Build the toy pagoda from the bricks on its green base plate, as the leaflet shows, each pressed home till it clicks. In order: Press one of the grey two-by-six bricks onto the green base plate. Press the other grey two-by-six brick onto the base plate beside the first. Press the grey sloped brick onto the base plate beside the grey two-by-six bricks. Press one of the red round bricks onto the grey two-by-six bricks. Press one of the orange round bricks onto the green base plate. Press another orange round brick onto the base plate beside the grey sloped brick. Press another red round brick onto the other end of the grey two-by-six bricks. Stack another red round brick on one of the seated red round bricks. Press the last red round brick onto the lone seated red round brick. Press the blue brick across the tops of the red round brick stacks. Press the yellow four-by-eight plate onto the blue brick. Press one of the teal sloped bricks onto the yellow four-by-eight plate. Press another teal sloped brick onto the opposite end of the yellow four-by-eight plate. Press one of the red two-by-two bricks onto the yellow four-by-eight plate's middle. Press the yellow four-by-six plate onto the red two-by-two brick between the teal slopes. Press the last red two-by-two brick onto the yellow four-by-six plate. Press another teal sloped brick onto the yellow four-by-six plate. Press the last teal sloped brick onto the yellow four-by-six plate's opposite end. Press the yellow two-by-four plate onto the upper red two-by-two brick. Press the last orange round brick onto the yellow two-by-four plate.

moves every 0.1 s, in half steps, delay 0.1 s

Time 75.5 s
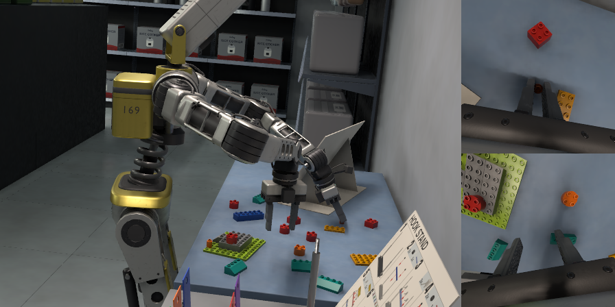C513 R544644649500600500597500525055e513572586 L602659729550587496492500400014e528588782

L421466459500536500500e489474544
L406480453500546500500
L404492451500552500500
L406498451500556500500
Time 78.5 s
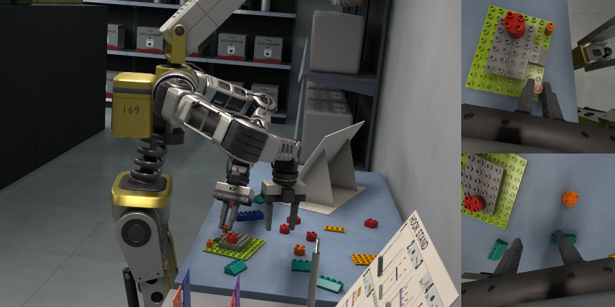C513 R544644649500600500597500525055e513572586 L508661686481587454407500538014e532584776

L500508500
L501510502
L499512502
L499516502
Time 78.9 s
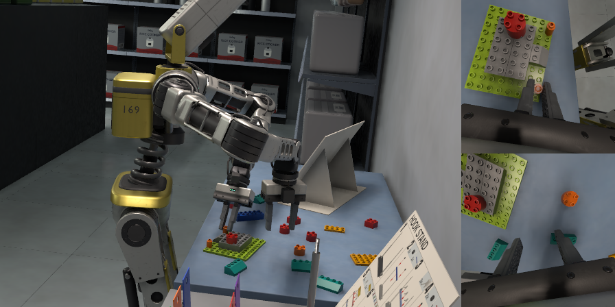C513 R543644649500600500597500525055e513572586 L508661686481586453408500538014e531585776

hold
L499518502
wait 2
L501510502
L502502499500500500500
L502498499
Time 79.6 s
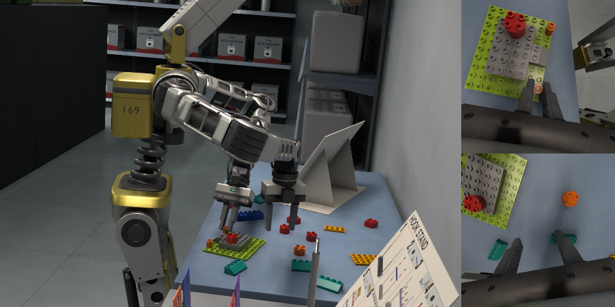C513 R543645649500600500597500525055e513572586 L508661686481586453408500538014e531585776

L502494499
L498494501
L496496501
L498498501498500501500
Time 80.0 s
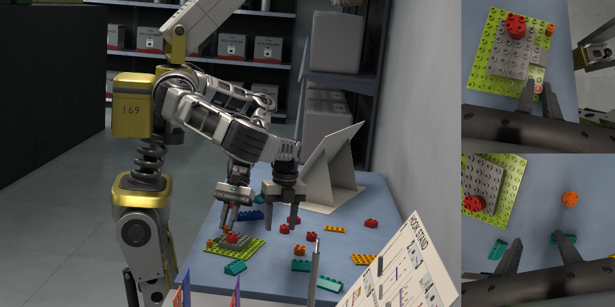C513 R544644649500600500597500525055e513572586 L507660686481586453408500538014e531584777

hold
R500500500
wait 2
L498502501
L498504501
L500508500
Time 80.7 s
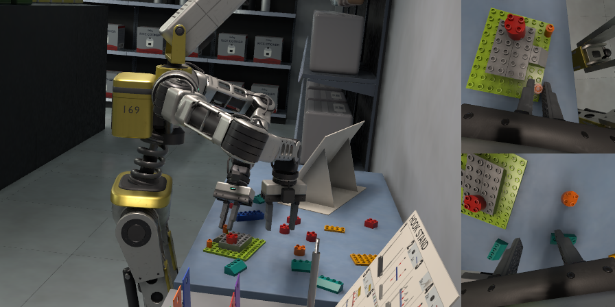C513 R544644649500600500597500525055e513572586 L507660686481586452408500538014e531585777

L500510500
L500510500
L501512502502500501500
L501512502
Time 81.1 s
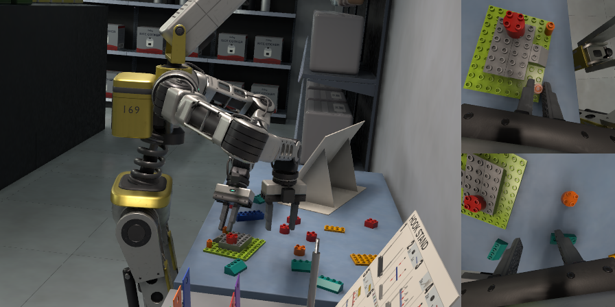C513 R544644649500600500597500525055e513572586 L507662686481586452408500538014e531586777

L501512504
hold
hold
L502506501502500499500e502498493
L502502499500500500512e503494495
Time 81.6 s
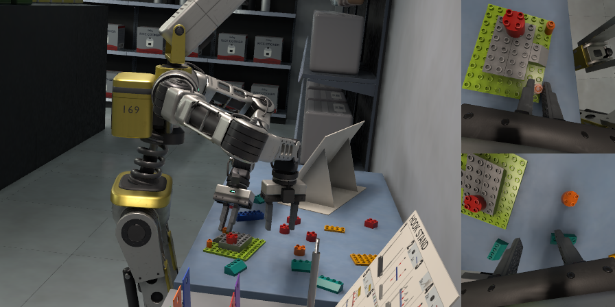C513 R543644649500600500597500525055e513572586 L507662686480585452408500538014e531585776

hold
L502500499
hold
hold
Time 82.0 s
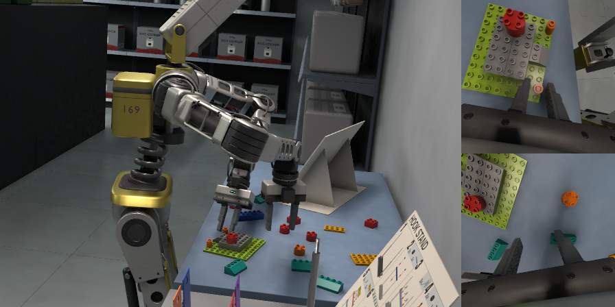C513 R544644649500600500597500525055e513572586 L508662686480585452408500538026e531585776

hold
R517504524 L501478504
R535510553 L504456514502496499529
R554516578 L514452546510486497500
